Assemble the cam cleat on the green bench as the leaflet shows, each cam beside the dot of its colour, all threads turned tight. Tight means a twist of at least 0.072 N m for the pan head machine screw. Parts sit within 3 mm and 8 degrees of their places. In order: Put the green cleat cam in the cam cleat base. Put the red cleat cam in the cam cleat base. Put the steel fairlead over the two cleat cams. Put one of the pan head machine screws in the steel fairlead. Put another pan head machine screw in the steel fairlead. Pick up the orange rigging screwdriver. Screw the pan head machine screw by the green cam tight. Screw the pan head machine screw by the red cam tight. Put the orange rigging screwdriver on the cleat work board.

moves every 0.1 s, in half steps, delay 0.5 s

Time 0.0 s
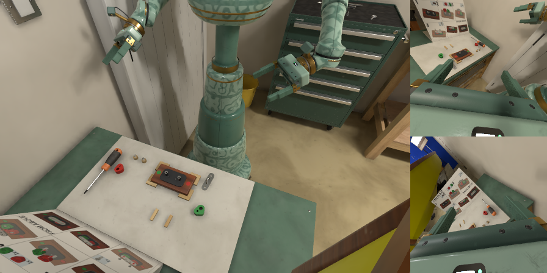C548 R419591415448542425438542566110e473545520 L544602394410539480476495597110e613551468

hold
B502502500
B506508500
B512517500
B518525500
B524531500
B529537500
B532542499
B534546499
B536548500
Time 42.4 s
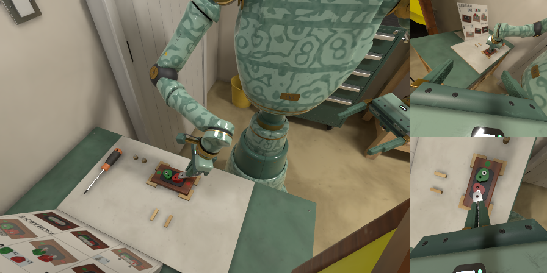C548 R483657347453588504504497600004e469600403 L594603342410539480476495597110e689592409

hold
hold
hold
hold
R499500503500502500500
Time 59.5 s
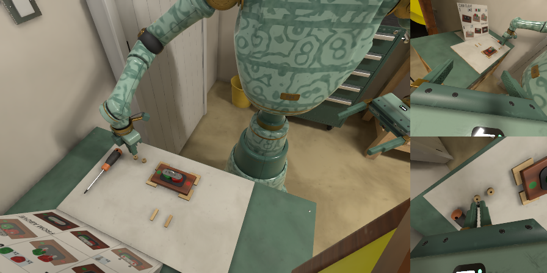C548 R431661374499600500575500434008e451584440 L594603342410539480476495597110e689592409

R576506451497566499500e529542456
R558510463497550499500e529534467
R541512475500534500500
R523508488500518500500
hold
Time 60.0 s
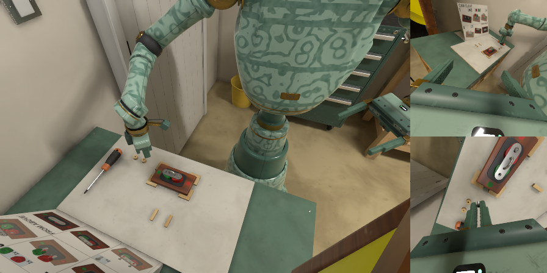C548 R453652360499600501521501402008e453589430 L594603342410539480476495597110e689592409

hold
hold
hold
hold
hold
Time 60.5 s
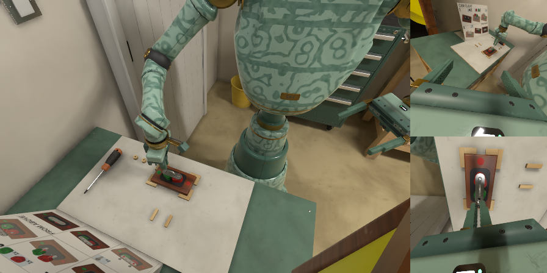C548 R465654352500600501487501401008e458595424 L594603342410539480476495597110e689592409

hold
R499510498
R500520496
R499520498
R496514502
R496508502
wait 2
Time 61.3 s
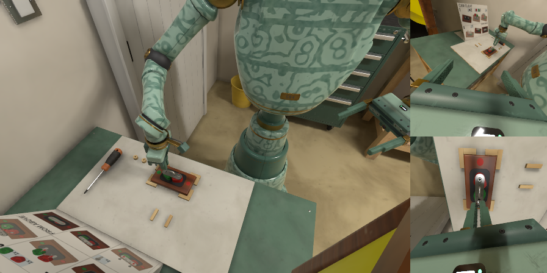C548 R465655352500600500486500401008e459595424 L594603342410539480476495597110e689592409

hold
R501500502
R499502503
R498504501
R498504501500502500500
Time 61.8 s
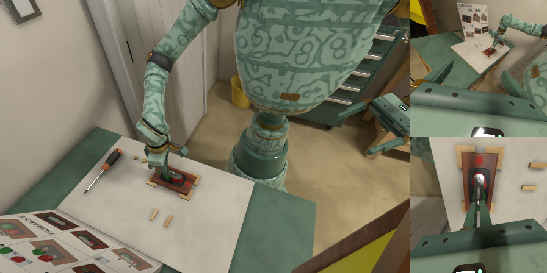C548 R464658352500600500486500401008e460596424 L594603342410539480476495597110e689592409

R500504500
R500504500
R500506500
R500506500
R501506502
R501506502
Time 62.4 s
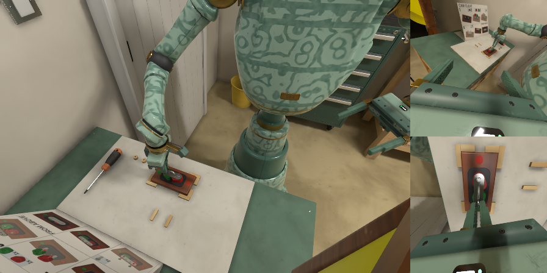C548 R464659352500600500486500401008e460597424 L594603342410539480476495597110e689592409

R500506500
R500506500
R500506500
R500508500
R500500500
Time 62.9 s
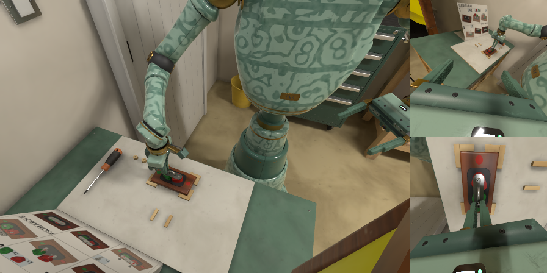C548 R464661352500600500486500401008e461597424 L594603342410539480476495597110e689592409

hold
hold
hold
hold
hold
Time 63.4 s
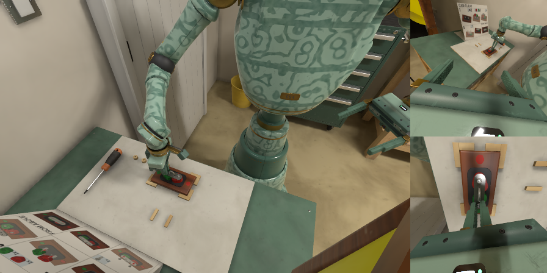C548 R464662352500600500486500401008e461598424 L594602342410539480476495597110e689592409

R500500500500500500510
hold
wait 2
R500498500
hold
hold
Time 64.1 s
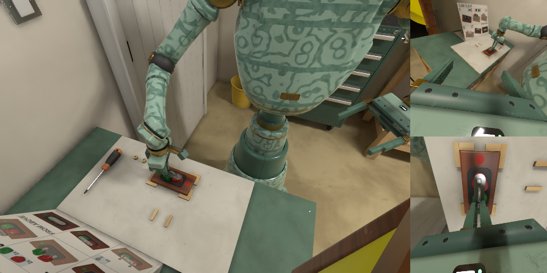C548 R464662352500600500486500401018e461598424 L594603342410539480476495597110e689592409

hold
R500478500
R495458502499504498500
R477462512495524489500
R459476521493546479530
R442486526488564473500
R432494528482572471500e502490563
R428498530479574472500e516502565
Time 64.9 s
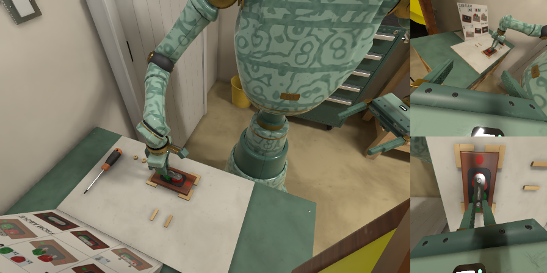C548 R464659352500600500485500401018e461597424 L594603342410539480476495597110e689592409

R429498527476574476500e525508561
R428498526474572481500e533514555
R426498524473570484500e543520547
R426498524471568489500
R427498524471568493500
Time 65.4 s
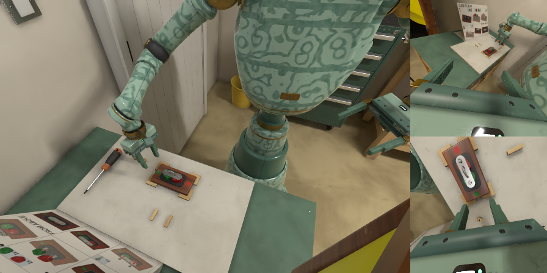C548 R450654358518597484438499422048e457592435 L594603342410539480476495597110e689591409

R427498524471566498500
R427500524470564500500
R434516523473556503500
R443532519478550505500
R457538512483538506500
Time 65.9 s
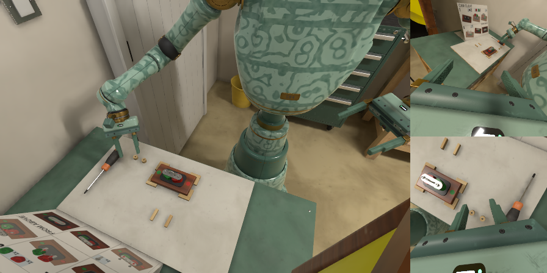C548 R430653365511585449403499478048e466596449 L594603342410539480476495597110e689592409

R473534508489526505500
R486520504495514502500
hold
hold
R503500497501500502500
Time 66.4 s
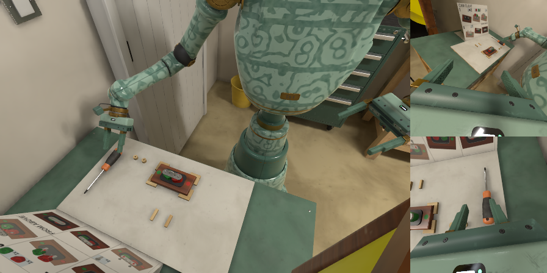C548 R410658372476569431406500533048e482605450 L594603342410539480476495597110e689592409

hold
hold
hold
hold
hold
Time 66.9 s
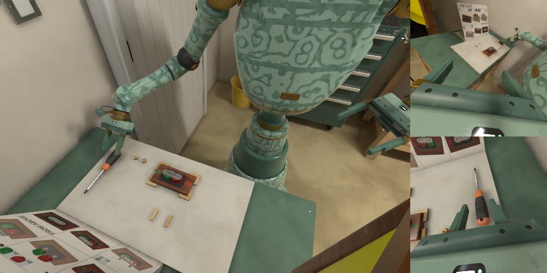C548 R408661373471567431408500539048e483606448 L594603342410539480476495597110e689592409

R498516501
R496532502
R496536502
R498534501500498500500
R500530500
R500522500
hold
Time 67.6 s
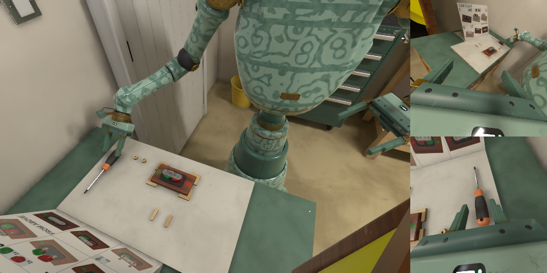C548 R408664373471567432408500539048e483607446 L594603342410539480476495597110e689592409

hold
R500500500
hold
hold
R500498500500500500494
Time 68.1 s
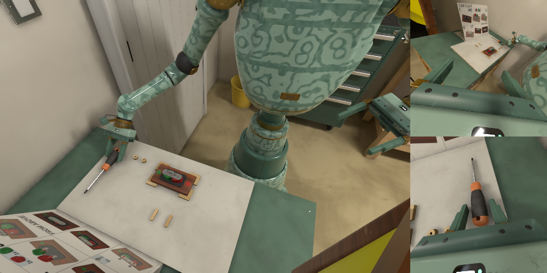C548 R408671373471567431408500538048e483608443 L594603342410539480476495597110e689592409

hold
R500500500500500500494
hold
R500500500500500500494
hold
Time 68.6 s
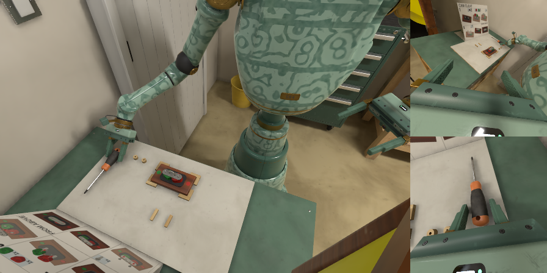C548 R408671373471567431408500538042e483608443 L594603342410539480476495597110e689592409

R501498502500500500494
hold
hold
R500500500
hold
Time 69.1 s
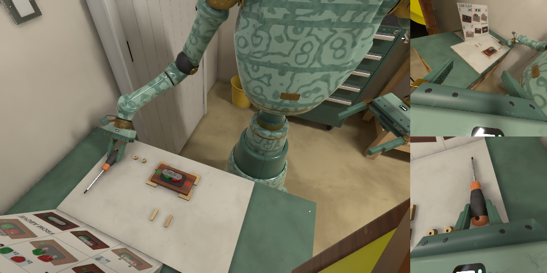C548 R408671373471567431408500538033e482608443 L594603342410539480476495597110e689592409

hold
R499476498501500502500e505500506
R502454495503496507500e506498519
R510440483515480524500e505494526
R521432469530464542500e501494522
R527430457540452555500
R529430452546444558500
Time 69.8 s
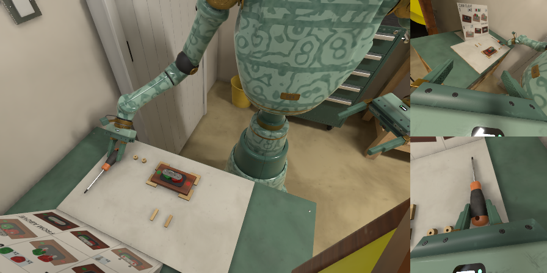C548 R408670373471567432408499538033e483608443 L594603342410539480476495597110e689592409

R530432449548442558500
R528436450549442557500
R530434449552440553500
R530432449555438550500
R531434451556438547500
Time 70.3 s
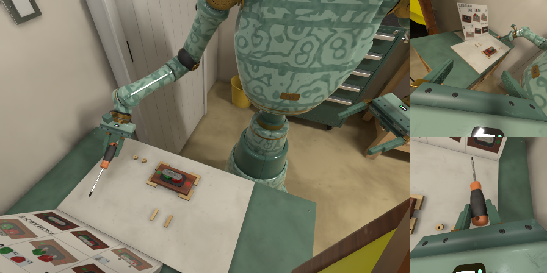C548 R413654365466573440408461505033e484606448 L594603342410539480476495597110e689592409

R529440452556438543500
R529448452559438539500e427456440
R529460452560438537500
R526488455558442531500
R524518461553448525500
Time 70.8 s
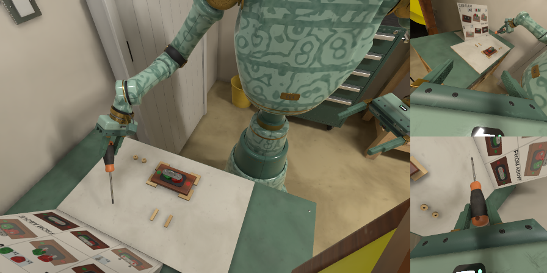C548 R421636352456578457454439436033e472601444 L594603342410539480476495597110e689592409

R519528470541458519500
R514524478528470514500
R509512490514484507500
hold
hold
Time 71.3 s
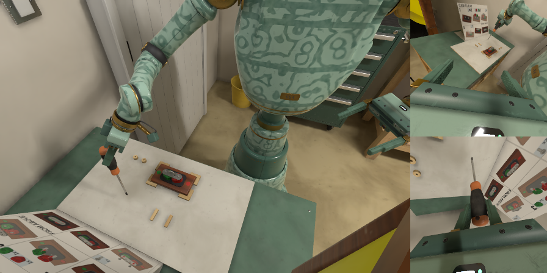C548 R429627339447581474518480404033e455592428 L594603342410539480476495597110e689592409

R501500502
R500504500
R500508500
R500510500
R501510502
R501510502
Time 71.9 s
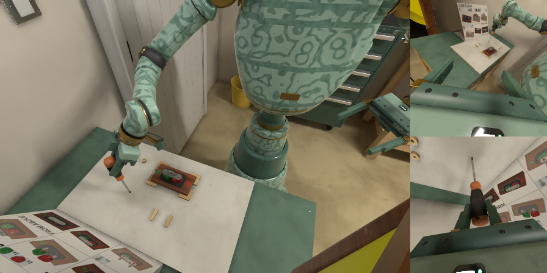C548 R431632335445580478537500407033e455591420 L594603342410539480476495597110e689592409

R500508500
R500498500
hold
hold
hold
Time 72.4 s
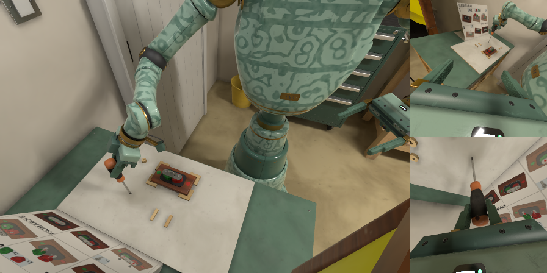C548 R431634335445580478537500407033e455592420 L594603342410539480476495597110e689592409

hold
hold
R500500500500500500506
R500502500
R500504500
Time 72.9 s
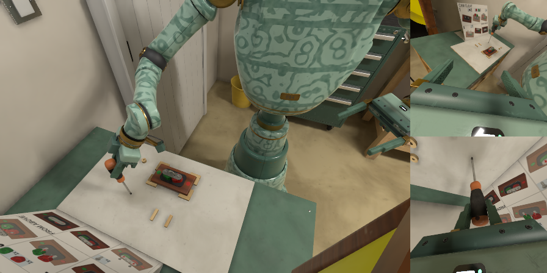C548 R431634335445580478537500407033e456592420 L594603342410539480476495597110e689592409

R500506500502500495500
R502506499506500484500
R503506501511502475500
R503506503513502470500
R504508505514500467506
R506508504514500467500
R506508504514500467500
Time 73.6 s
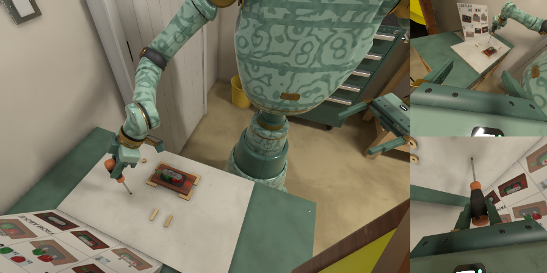C548 R431634335448583479537499407033e455592419 L595603342410539480476495597110e689592409

R506508504516500467500
R505508506514500467500
R505506506512500468500
R504506505512500473506
R503506503511500480500
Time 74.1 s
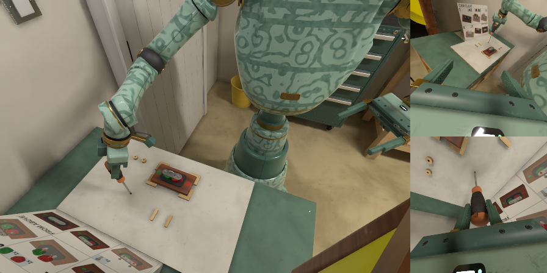C548 R432635335471595488536499407034e455590414 L595603342410539480476495597110e689592409

R503506503506500489500
hold
hold
hold
hold
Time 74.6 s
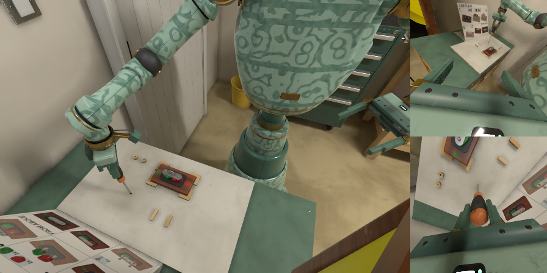C548 R433635336497600498536499407034e454588407 L594603342410539480476495597110e689592409

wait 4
R501506502502500499490
R501504502
R501494502
R501484502
R500484500
hold
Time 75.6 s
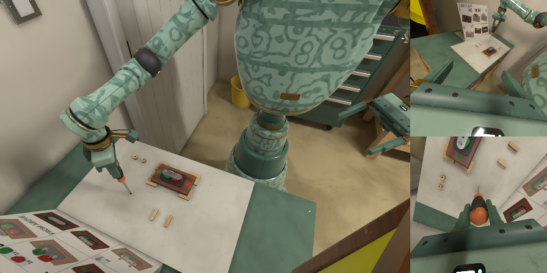C548 R433635336500600499536499407034e454587406 L594603342410539480476495597110e689592409

R501498502
hold
hold
hold
hold
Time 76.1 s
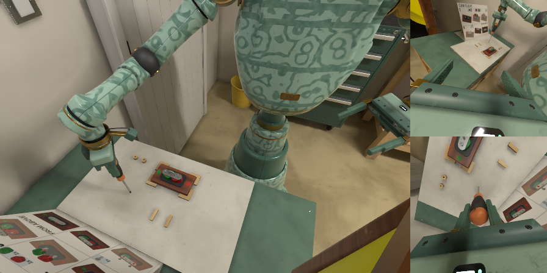C548 R433633336500600500536500407033e453586405 L594603342410539480476495597110e689592409

hold
R500482500502484499500
R500466500502464499500
R503460501500432500500
R503462503500404500500e494492501
R504464505501392497500e497494497
R505464502501388497500e497494497
R509468505501386497500e497496499
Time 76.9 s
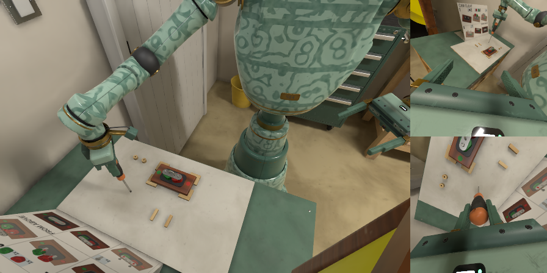C548 R433632336500600500540500408033e452585405 L594603342410539480476495597110e689592409

R512474508500388500500e492490506
R520486511500388500500e489492516
R527496516501388497500e495498518
R530500517501388497500e494498520
R528498518501388497500
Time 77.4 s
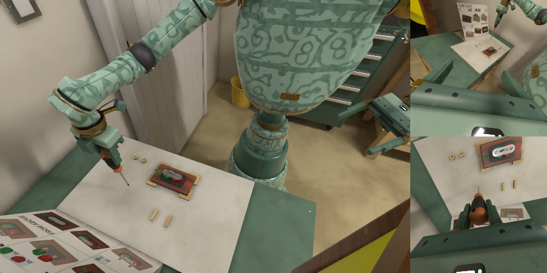C548 R435621337500600500598500482033e450583405 L594603342410539480476495597110e689592409

R528498518501388497500e496498520
R530498517499388498500e494494520
R530498517499388498500e496498520
R530500517501386497500e497500517
R530500517501388497500e498502516
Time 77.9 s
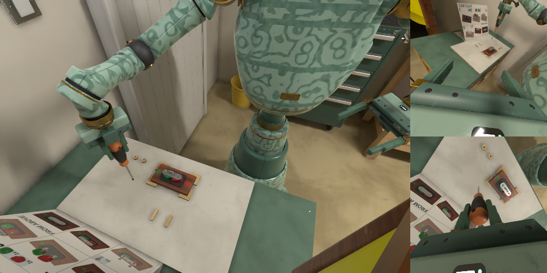C548 R440618340500600501571499570033e449581409 L594602342410539480476495597110e689592409

R530498517499388498500e498500516
R530498517499388498500e500502515
R528498518501388497500e496496515
R528500518501386497500e498500514
R528498518499386498500e498498514
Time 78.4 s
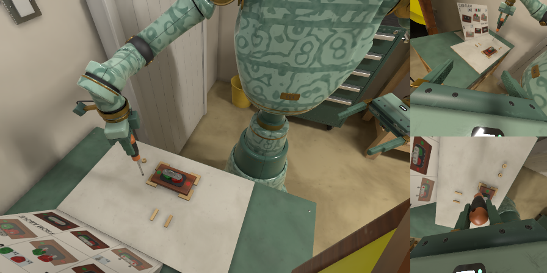C548 R448618345500600501473499596033e447581414 L594603342410539480476495597110e689592409

R530498517499388498500e499498512
R530500517501392497500e500500509
R524500514501410497500
R517498510501432497500
R510498507500462500500
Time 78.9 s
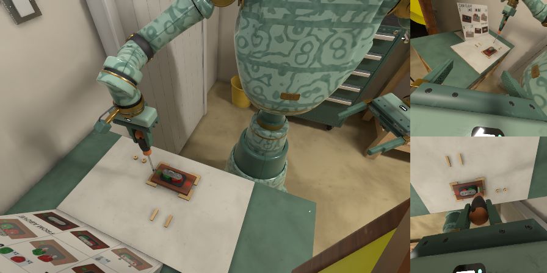C548 R456618350500600501403500522033e447581418 L594603342410539480476495597110e689592409

hold
R500500500
hold
hold
hold
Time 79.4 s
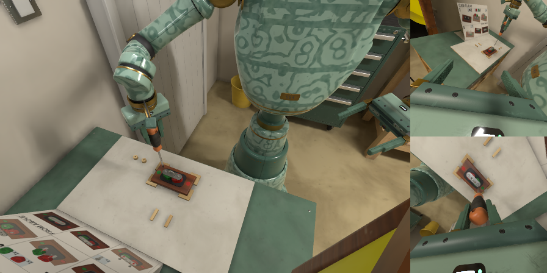C548 R463618354500600501422501438033e448582421 L594603342410539480476495597110e689592409

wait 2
R502508495
R505516491
R504516494
R502514499
hold
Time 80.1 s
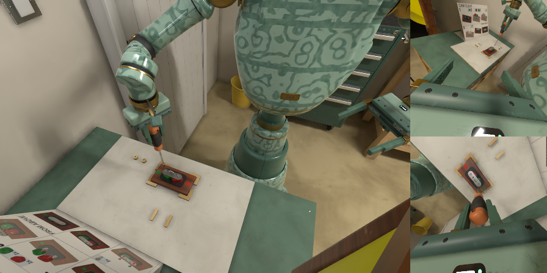C548 R463618354500600501425501434033e448583421 L594603342410539480476495597110e689592409

hold
hold
R499500498
R499502498
R500506500
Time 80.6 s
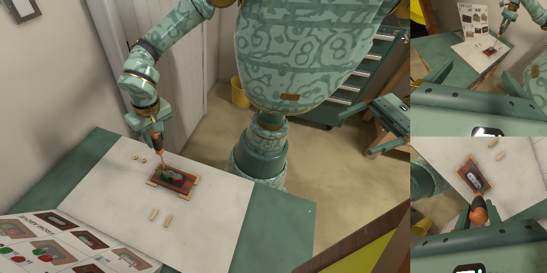C548 R464622353500600501425501434033e450586420 L594603342410539480476495597110e689592409

R501510502500508500500
R501506502500546500500e502500504
R500506500499586503500
R500506500499604503500
R500506500499608503500e486482502
R502506499499610503500
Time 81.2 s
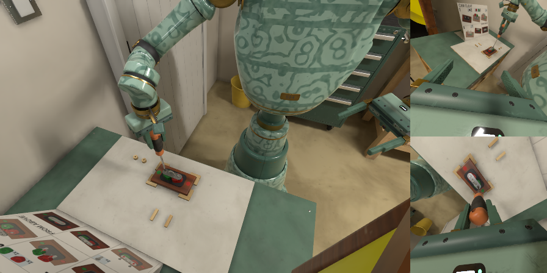C548 R464622352500600501425501434033e451587420 L594603342410539480476495597110e689592409

R502506499499610503500e490484498
R501506497499610503500
R501504497499610503500
R501504497501610502500e490484498
R500504496501608502500
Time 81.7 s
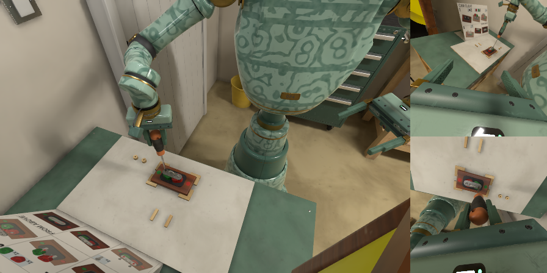C548 R464623353501600501400501502033e448582421 L595603342410539480476495597110e689592409

R498504496499610503500e493488499
R499504498499602503500
R499504498499564503500
R499504498498524501500
hold
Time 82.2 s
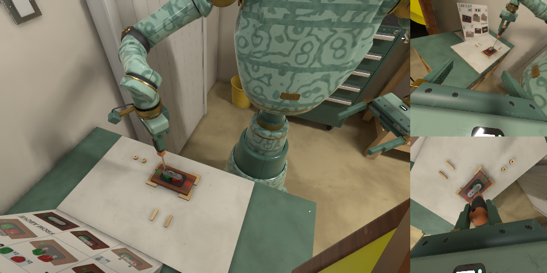C548 R465623352500600502459499591033e444576420 L594603342410539480476495597110e689592409

hold
hold
hold
hold
R499504498498550501500
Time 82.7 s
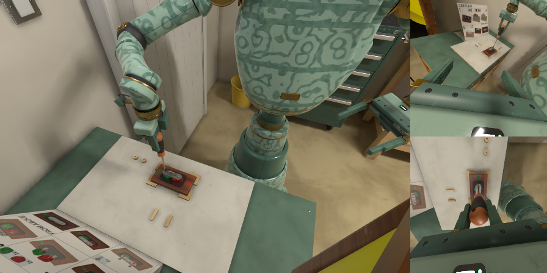C548 R465623352501600502517498599033e442573419 L594603342410539480476495597110e689592409

R498504496499600503500e497492497
R497504497499618503500
R497504497497618503500
R497504497497620503500e496490500
R495504498499620503500
R495504498499618503500
R496504500497620503500e496490502
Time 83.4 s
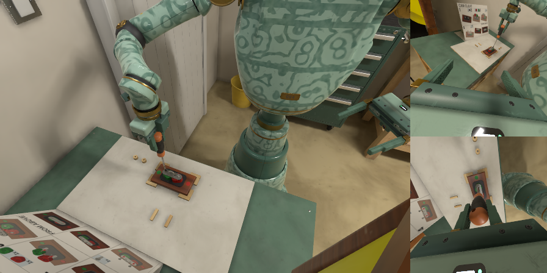C548 R465623351501600502551498586033e442572419 L594602342410539480476495597110e689592409

R496504500498620505500
R496504500498620505500
R494504501497620503500
R495504502497612503500
R496504502499570503500
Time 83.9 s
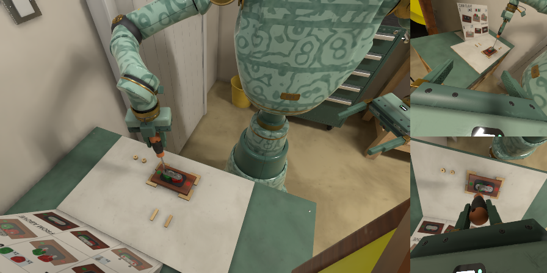C548 R464623351501600502600499492033e440568419 L594603342410539480476495597110e689592409

R497504499499524503500
hold
hold
hold
hold
